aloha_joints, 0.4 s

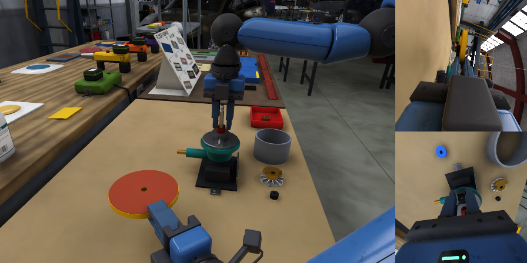R joints -15 16 79 0 -96 -85, 521 -97 122, 0 0 -100, -99 -17 0, 24. L joints 29 9 39 107 -72 -45, 523 230 95, 80 -59 0, 0 0 100, 10. Torso joints 845. Base. Camera 336 523 416, 34 -83 -44, -92 -39 1
[0.508, 0.152, 0.680, 1.870, -1.261, -0.786, 0.11, -0.260, 0.286, 1.381, 0.003, -1.671, -1.482, 0.25, 0.845, 0.000, 0.000, 0.000]

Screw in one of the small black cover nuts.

[0.508, 0.153, 0.677, 1.872, -1.264, -0.788, 0.00, -0.267, 0.303, 1.358, -0.002, -1.658, -2.237, 0.13, 0.845, 0.000, 0.000, 0.000]
